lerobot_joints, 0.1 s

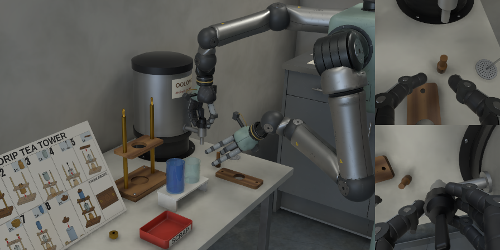R joints 92 -4 -105 61 -77 9 170, 580 46 912, 1 0 -100, 97 -24 1, 36, tips 0 -24 144, 23 19 145, 0 30 147, -23 17 145. L joints -21 7 -33 128 35 -53 70, 456 83 847, 73 -15 -66, -21 -98 0, 27, tips 0 23 145, 23 -103 129, 0 -21 147, -23 -96 135. Torso joints 758. Base. Camera -279 1543 1594, 49 -79 -37, -85 -53 1
{"right_j1.pos": 92.2, "right_j2.pos": -3.6, "right_j3.pos": -105.2, "right_j4.pos": 61.5, "right_j5.pos": -77.1, "right_j6.pos": 8.7, "right_j7.pos": 170.0, "right_grip.pos": 28, "right_thumb_x.pos": 0.0, "right_thumb_y.pos": -23.7, "right_thumb_z.pos": 144.2, "right_index_x.pos": 23.0, "right_index_y.pos": 18.5, "right_index_z.pos": 145.0, "right_middle_x.pos": 0.0, "right_middle_y.pos": 29.8, "right_middle_z.pos": 147.2, "right_ring_x.pos": -23.0, "right_ring_y.pos": 16.6, "right_ring_z.pos": 144.7, "left_j1.pos": -20.8, "left_j2.pos": 6.8, "left_j3.pos": -33.2, "left_j4.pos": 127.7, "left_j5.pos": 35.3, "left_j6.pos": -53.4, "left_j7.pos": 70.3, "left_grip.pos": 21, "left_thumb_x.pos": 0.0, "left_thumb_y.pos": 23.2, "left_thumb_z.pos": 144.7, "left_index_x.pos": 23.0, "left_index_y.pos": -102.7, "left_index_z.pos": 128.9, "left_middle_x.pos": 0.0, "left_middle_y.pos": -21.2, "left_middle_z.pos": 146.8, "left_ring_x.pos": -23.0, "left_ring_y.pos": -95.6, "left_ring_z.pos": 135.1, "t1.pos": 758.2, "forward.pos": 0.0, "left.pos": 0.0, "turn_left.pos": 0.0}

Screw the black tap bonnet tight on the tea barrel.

{"right_j1.pos": 92.1, "right_j2.pos": -3.7, "right_j3.pos": -105.3, "right_j4.pos": 61.2, "right_j5.pos": -77.1, "right_j6.pos": 8.8, "right_j7.pos": 169.6, "right_grip.pos": 17, "right_thumb_x.pos": 0.0, "right_thumb_y.pos": -16.3, "right_thumb_z.pos": 142.2, "right_index_x.pos": 23.0, "right_index_y.pos": 16.6, "right_index_z.pos": 144.5, "right_middle_x.pos": 0.0, "right_middle_y.pos": 20.3, "right_middle_z.pos": 145.2, "right_ring_x.pos": -23.0, "right_ring_y.pos": 15.1, "right_ring_z.pos": 144.2, "left_j1.pos": -20.8, "left_j2.pos": 6.8, "left_j3.pos": -33.2, "left_j4.pos": 127.6, "left_j5.pos": 35.3, "left_j6.pos": -53.4, "left_j7.pos": 70.2, "left_grip.pos": 21, "left_thumb_x.pos": 0.0, "left_thumb_y.pos": 23.4, "left_thumb_z.pos": 144.6, "left_index_x.pos": 23.0, "left_index_y.pos": -102.6, "left_index_z.pos": 128.7, "left_middle_x.pos": 0.0, "left_middle_y.pos": -21.7, "left_middle_z.pos": 146.8, "left_ring_x.pos": -23.0, "left_ring_y.pos": -99.6, "left_ring_z.pos": 131.5, "t1.pos": 758.1, "forward.pos": 0.1, "left.pos": 0.1, "turn_left.pos": 0.0}
